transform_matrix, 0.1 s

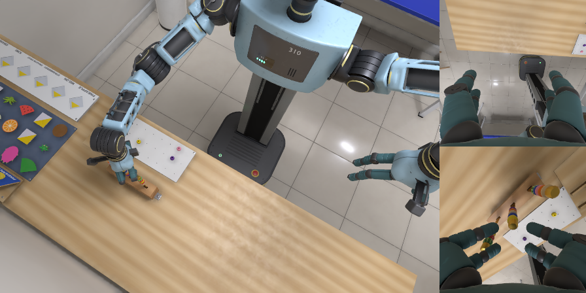R 580 -285 170, 0 0 -100, -72 -70 0, 36, tips 19 -26 111, 19 26 110, -19 26 111, -19 -26 111. L 404 341 518, 0 0 -100, 0 -100 0, 112, tips 19 66 131, 19 -66 131, -19 -66 131, -19 66 131. Base. Camera 716 68 1078, -36 -12 -93, -47 88 6
right matrix: 0.698 -0.716 -0.002 0.580 -0.716 -0.698 0.001 -0.285 -0.002 0.001 -1.000 0.170; gripper: 0.036; thumb: 0.019 -0.026 0.111; index: 0.019 0.026 0.110; middle: -0.019 0.026 0.111; ring: -0.019 -0.026 0.111
left matrix: 1.000 0.002 -0.002 0.404 0.002 -1.000 -0.001 0.341 -0.002 0.001 -1.000 0.518; gripper: 0.112; thumb: 0.019 0.066 0.131; index: 0.019 -0.066 0.131; middle: -0.019 -0.066 0.131; ring: -0.019 0.066 0.131
base: 0.000 0.000 0.000

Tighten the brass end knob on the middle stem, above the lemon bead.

right matrix: 0.698 -0.716 0.028 0.579 -0.716 -0.698 0.000 -0.285 0.019 -0.020 -1.000 0.182; thumb: 0.019 -0.027 0.111
left matrix: 1.000 0.002 -0.002 0.404 0.002 -1.000 -0.002 0.341 -0.002 0.002 -1.000 0.518
